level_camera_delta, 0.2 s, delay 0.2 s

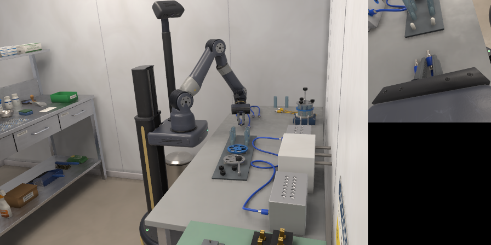R 283 651 1885, -11 64 -76, -99 -1 14, 16. Base. Camera 692, -3 31 95, 100 9 0

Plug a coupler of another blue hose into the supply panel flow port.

R447484440510478517484
